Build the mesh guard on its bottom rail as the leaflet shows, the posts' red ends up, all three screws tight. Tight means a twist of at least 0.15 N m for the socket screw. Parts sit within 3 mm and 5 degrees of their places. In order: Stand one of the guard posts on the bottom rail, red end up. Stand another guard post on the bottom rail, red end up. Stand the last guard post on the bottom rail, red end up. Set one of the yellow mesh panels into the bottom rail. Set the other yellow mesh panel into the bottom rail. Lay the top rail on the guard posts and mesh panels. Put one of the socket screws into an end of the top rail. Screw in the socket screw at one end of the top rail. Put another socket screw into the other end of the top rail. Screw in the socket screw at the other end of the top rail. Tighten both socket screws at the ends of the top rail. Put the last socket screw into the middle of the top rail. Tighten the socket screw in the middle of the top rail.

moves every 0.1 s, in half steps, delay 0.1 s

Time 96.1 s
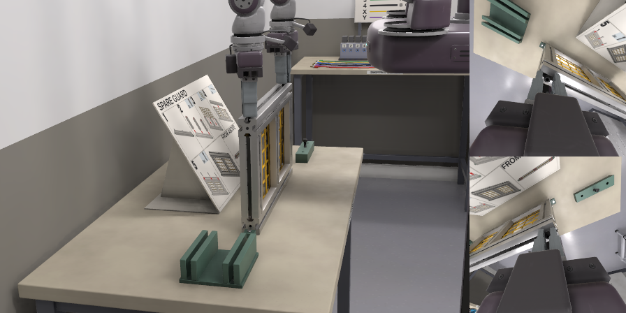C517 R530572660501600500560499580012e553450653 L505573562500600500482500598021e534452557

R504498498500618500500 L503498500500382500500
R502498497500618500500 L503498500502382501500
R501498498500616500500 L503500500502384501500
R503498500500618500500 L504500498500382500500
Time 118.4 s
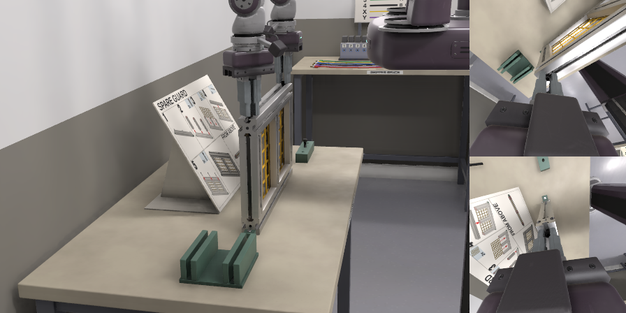C517 R530572660500600500595500468011e555451652 L505573562500600500587500549010e534452557

hold
hold
hold
R501498498500500500517 L503498500500500500529
hold
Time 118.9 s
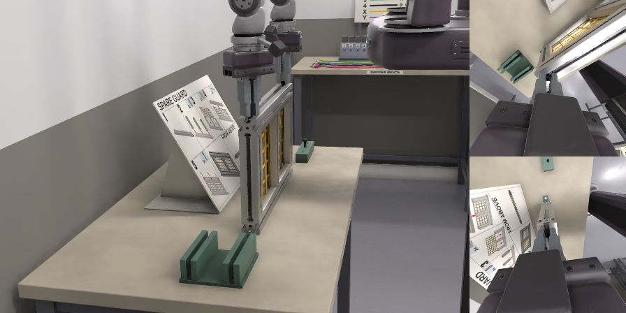C517 R530572660501600501597499477011e555451652 L505573562500600500587500549015e534452557

hold
hold
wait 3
R503490500 L501490498
R503474500 L501476498
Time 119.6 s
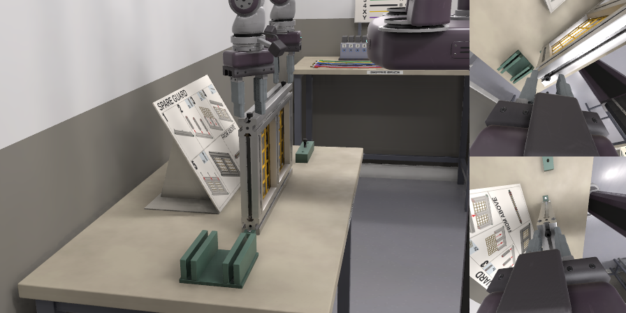C517 R530572660501600501597499477028e555451652 L505573562500600500587500549039e534452557

R506464505500496500500 L508462493
R510460513500488500500 L515452487
R515474529500474500500 L529460469
R523502548500456500500 L544480450
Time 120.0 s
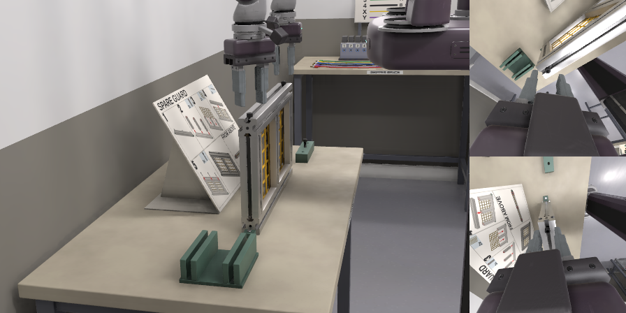C517 R530566661501600501598499481028e560446652 L506566561499600500587500549039e539446555

R528526565500442500500 L552494442
R533538578500432500500 L553500438
R535542585500426500500 L547502445
R537542587500424500500 L535504461
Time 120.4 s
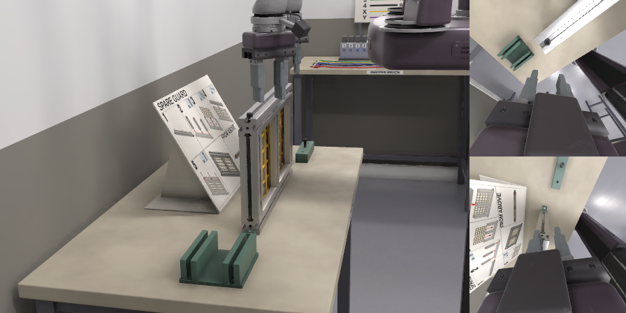C517 R536570675501600500597499522028e561449662 L516563549499600501587500549039e546442548

R538548582502428501500 L522504479
R536556581502432501500
R532566573503438500500
R529576563503444500500
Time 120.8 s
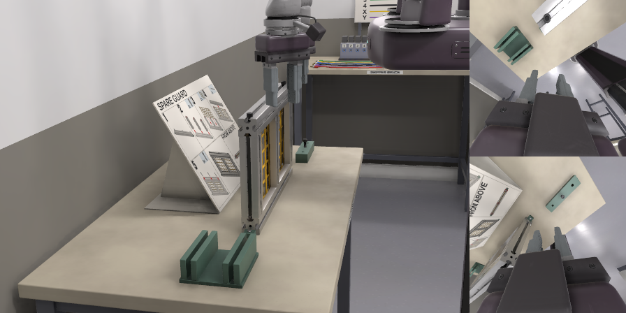C517 R543580693500600499572501570028e562458677 L521564543499600500587500549039e548442545

R522582550503454500500
R518588539502466501500
R513592525503476502500
R510588513504486501500
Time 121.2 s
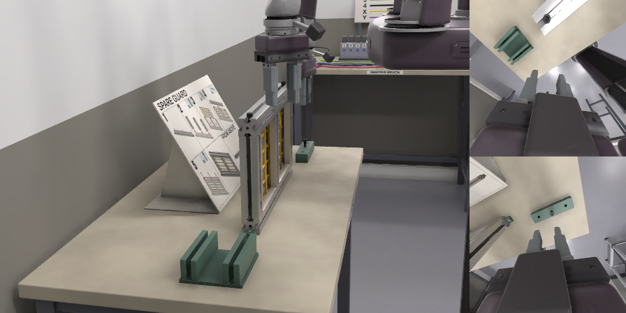C517 R548599705500600499543501590028e561475690 L521564544500600500587500549039e547442545

R506572505503494500500
R502550501
R501526498
R501510498
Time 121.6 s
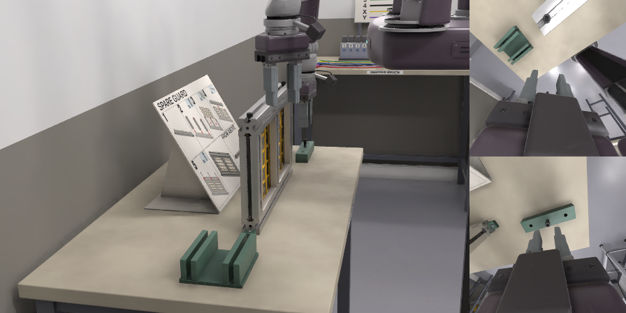C517 R549615707501600499537500593028e559490694 L521564544500600500587500549039e547442545

hold
R501498498
hold
hold
hold
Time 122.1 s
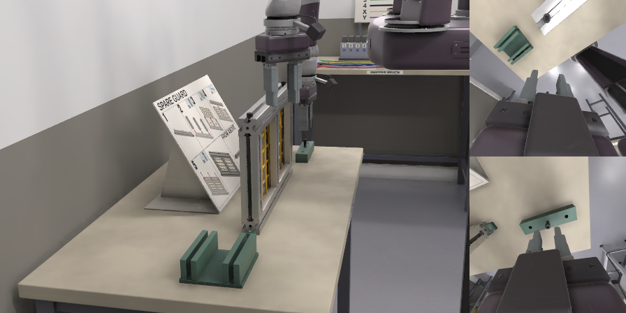C517 R549616707500600500537500593028e559491694 L521564544500600500587500549039e547442545

L501500496
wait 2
L501498498
R500508500
R500520500
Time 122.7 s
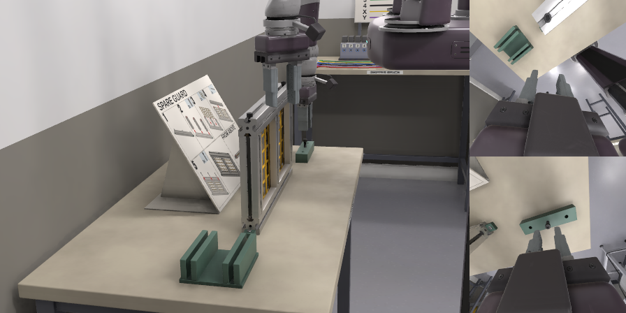C517 R549616707500600500537500593028e559491694 L521564543500600500587500549039e547442545

R501532498
R501538498
R501532498
R501520498
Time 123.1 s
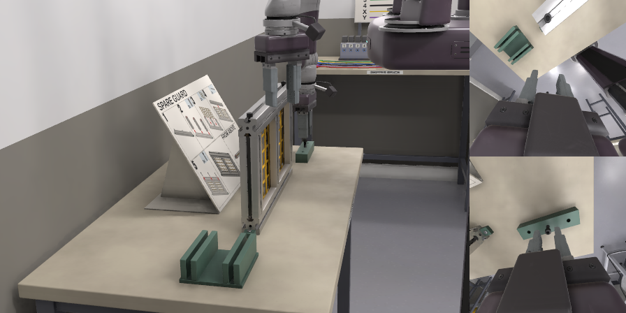C517 R549623707501600500537500593028e558498695 L521564543500600500587500549039e547442545

R502508497
hold
hold
hold
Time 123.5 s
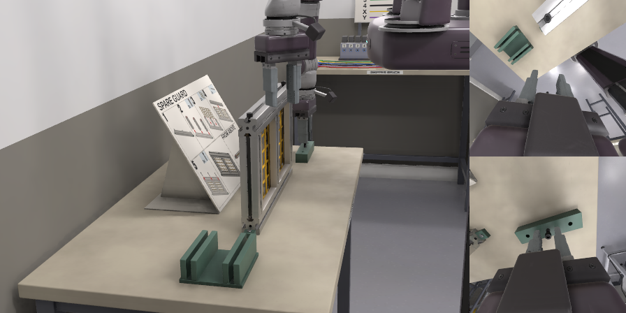C517 R549626707500600500537500593028e558500695 L521564543500600500587500549039e547442545

R501500498500500500472
hold
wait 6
R503496500
R503482500
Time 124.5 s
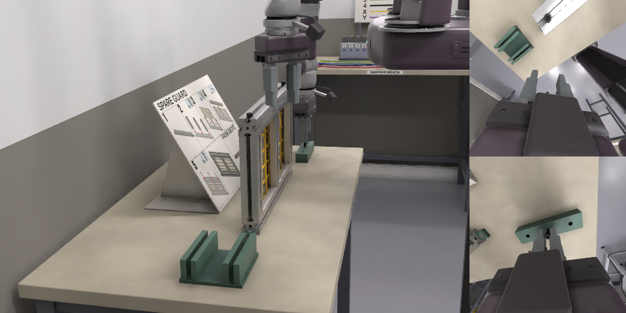C517 R549626707501600500537500593012e558501695 L521564543500600500587500549039e547442545

R501462498
R501438493500496500500
R501420483500486500500
R502422458500464500500
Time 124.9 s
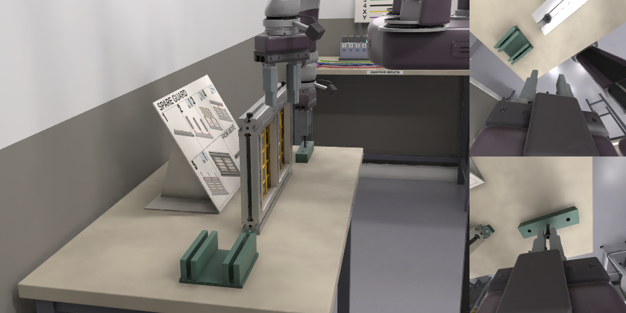C517 R549618706500600500536500593012e559493694 L521564543500600500587500549039e547442545

R503434431500442500500
R502440413498426499500
R502444403498418499500e496444426 Le498500499
R503446398498416499500
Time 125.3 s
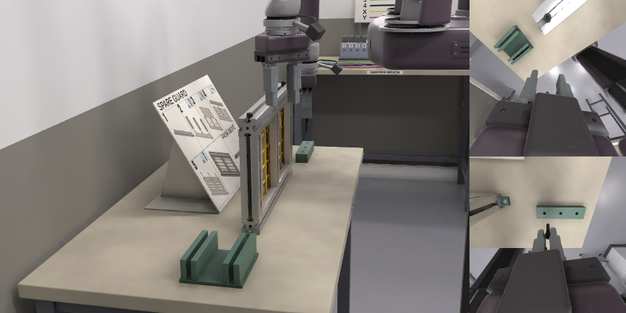C517 R549603694500600501497499600012e557477685 L521564543500600500587500549039e547442545

R505446398498416499500
R507448399498416499500
R507450399497414500500
R504450400497416500500
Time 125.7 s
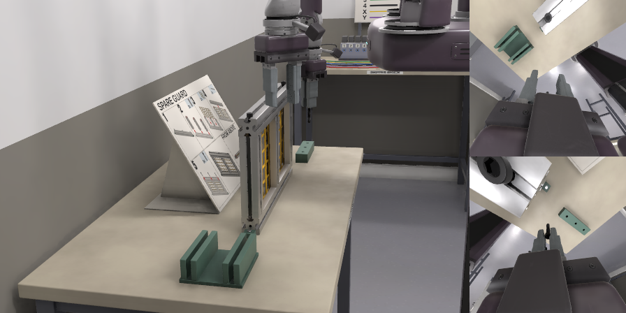C517 R549591672500600501439499579012e559465666 L521564543500600500587500549039e547442545

R503450401498416499500
R502450403498414499500
R499448400497414500500
R492448403497412500500
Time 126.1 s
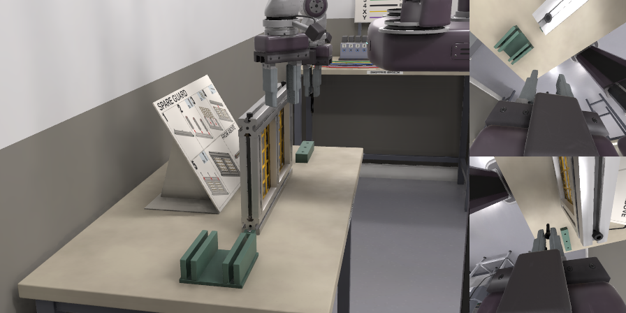C517 R548579651500600502404500527012e559453648 L521564543500600500587500549039e547442545

R484448407497412498500
R473452411497414498500
R459450410498408499500e610502459 Le503500500
R442452422497416498500
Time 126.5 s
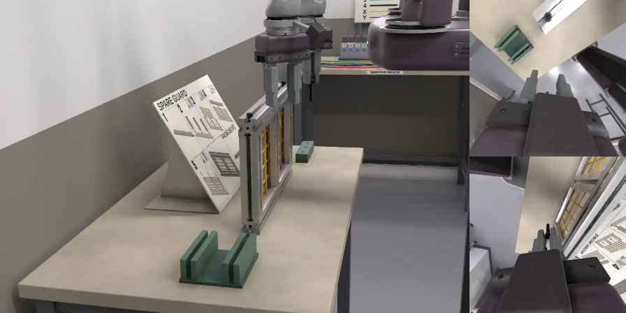C517 R544567631499600502407500464012e555441631 L521564543500600500587500549039e546441545

R439442412492408494500
R423430403489402494500
R422450434494428498500
R427478464497452500500
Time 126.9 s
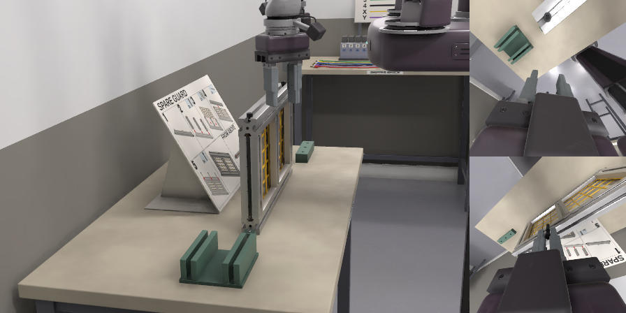C517 R530557617500600502442501418012e568444627 L522564543500600500587500549039e548442545

R446500476499466502500
R471518488499480502500
R494526498
R506518502
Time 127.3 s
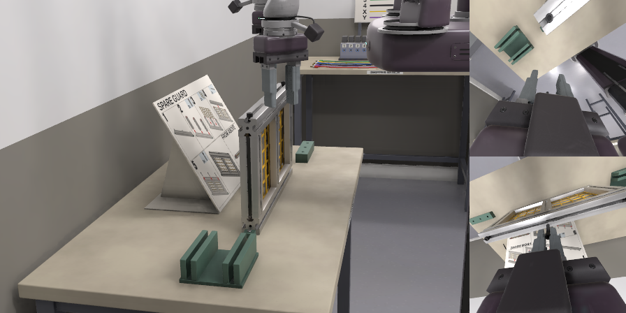C517 R517556611500600501467501406012e562447624 L520565543500600500587500549039e547442545

hold
hold
R500498500
hold
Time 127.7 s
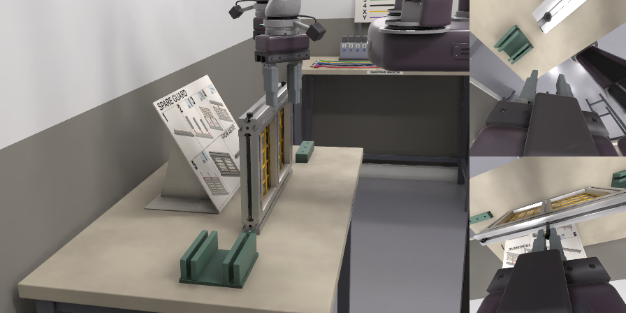C517 R518559611499600501467500406012e561448624 L521564543500600500587500549039e547442545

hold
R503498502
hold
hold
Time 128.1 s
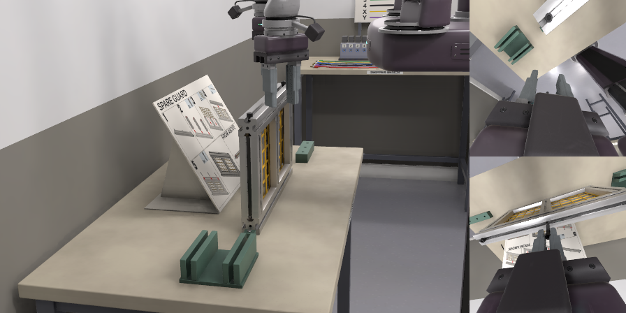C517 R517559611500600501467500406012e561449624 L521564543500600500587500549039e547442545

hold
hold
R503502502
R502506504
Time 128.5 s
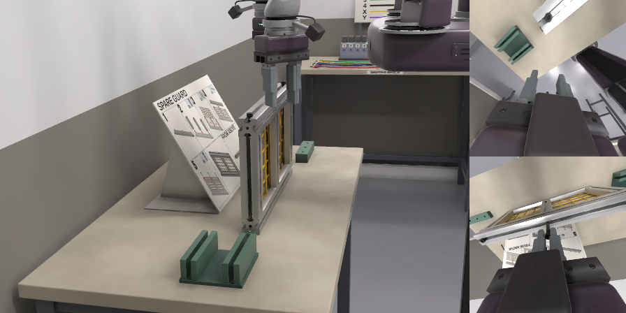C517 R517559611500600501467500406012e561449624 L521564543500600500587500549039e547442545

R502508504
R503510502
R503510502
R503508502
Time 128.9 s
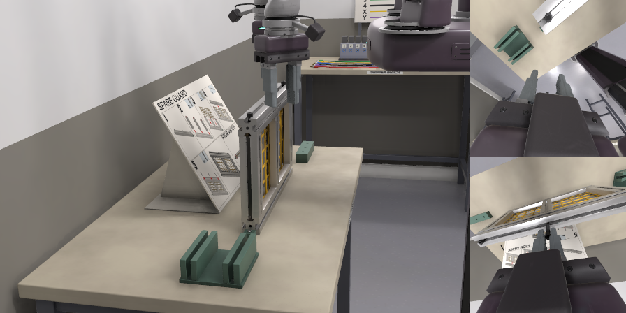C517 R517561612500600501467501406012e560450624 L521564543500600500587500549039e547442545

R502508501
R503510500
R503510500
R503510502
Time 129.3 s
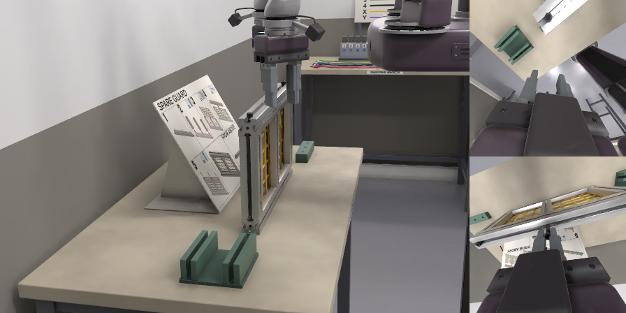C517 R517564612500600501467500406012e558451624 L521564543500600500587500549039e547442545

R503510502
R503510502
R504508501
R503508500
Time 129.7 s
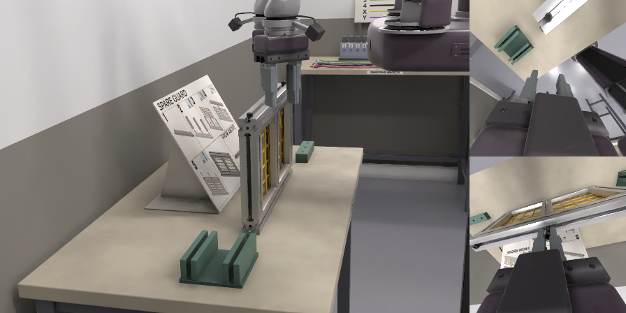C517 R517566612500600501467501406012e557453623 L521564543500600500587500549039e547442545

R503510500
R503510502
R503510502
R502508501
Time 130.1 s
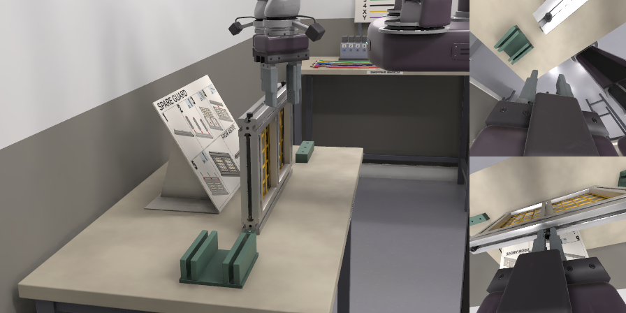C517 R517569612500600501467501406012e556454623 L521564543500600500587500549039e547442545

R502508501
R503510500
R503510500
R503508502
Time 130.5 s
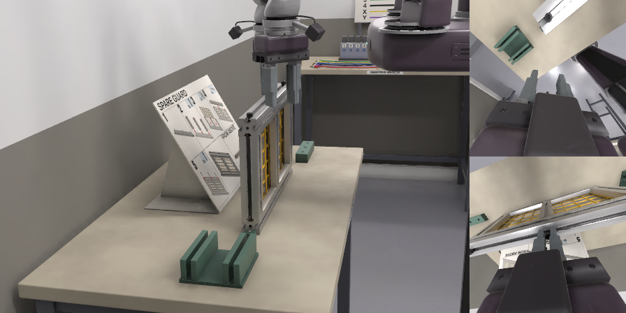C517 R517571612500600501467500406012e555456623 L521564543500600500587500549039e547442545

hold
hold
R503500502
hold
R503500502500516500500
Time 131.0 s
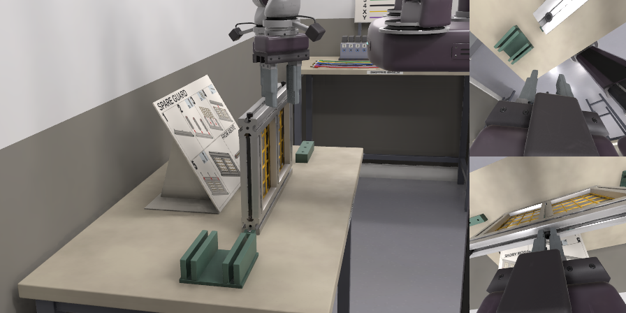C517 R517572612499600501467500406012e554457622 L521564543500600500587500549039e547442545

R503500502500556500500
R503500502500592500500
R503500502500606500500
R503500502500608500500
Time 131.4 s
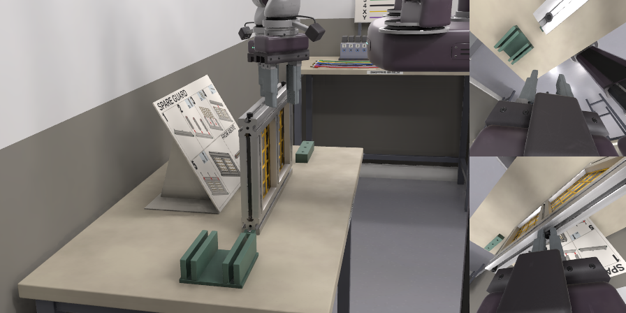C517 R517572612500600501426500433012e554457622 L521564543500600500587500549039e547442545

R503500502499608502500
R505500504499610502500
R505500504500610500500
R505500504500610500500
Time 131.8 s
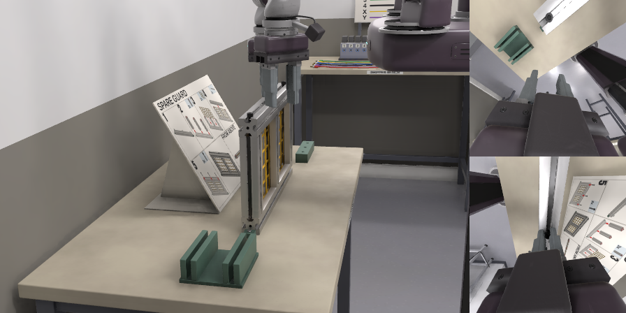C517 R517572612499600500400499509012e554456622 L521564543500600500587500549039e547442545

R505500504500610500500
R505500504500608500500
R505500504498610499500
R505500504498610499500
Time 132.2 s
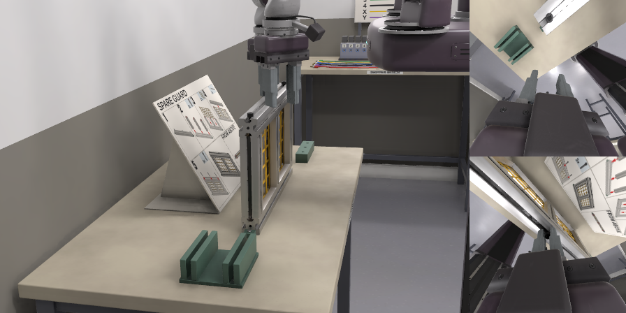C517 R517572612499600501440499580012e554456622 L521564543500600500587500549039e547442545

R503500502500610500500
R503500502500610500500
R503500502500610500500
R503500502499610502500
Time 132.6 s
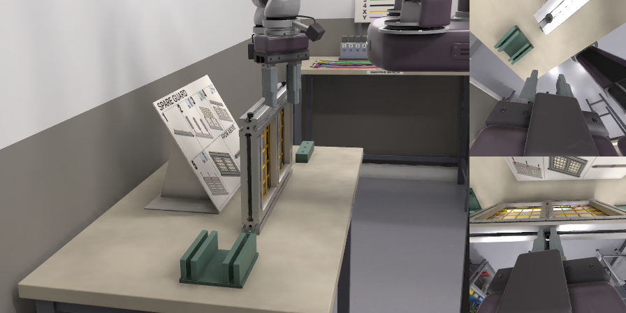C517 R517572612500600501519499598012e554457622 L521564543500600500587500549039e547442545

R504500501499610502500
R504500501500610500500
R504500501500610500500
R504500501499610502500
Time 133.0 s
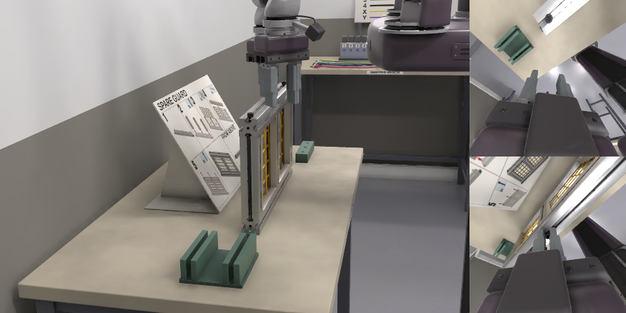C517 R517572612500600501586500551012e554457622 L521564543500600500587500549039e547442545

R503500500499610502500
R502500501500608500500
R502500501500608500500
R503500500499610502500
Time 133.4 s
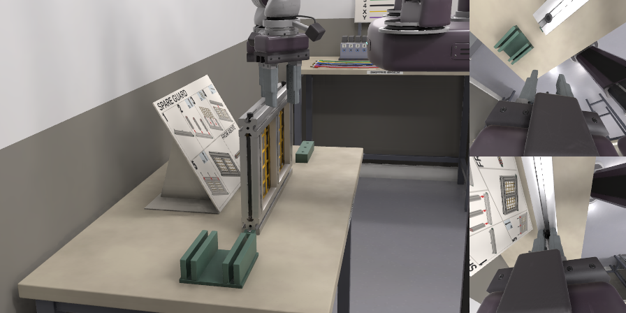C517 R517572612500600501596500471012e554457622 L521564543500600500587500549039e547442545

R503500500499606502500
R503500500499586502500
R503500500500546500500
hold
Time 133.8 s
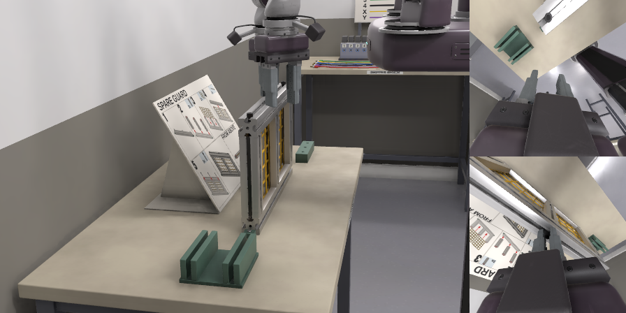C517 R517572612499600501554501416012e554457622 L521564543500600500587500549039e547442545

hold
R503498500500500500500
hold
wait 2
R503498500500492500510
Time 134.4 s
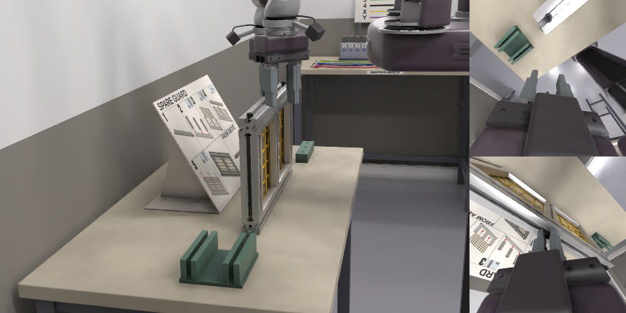C517 R517572612500600501552501415012e554457622 L521564543500600500587500549039e547442545

R502500501500452500509
R502500501500408500500
R503500502500388500500
R503498502500384500500
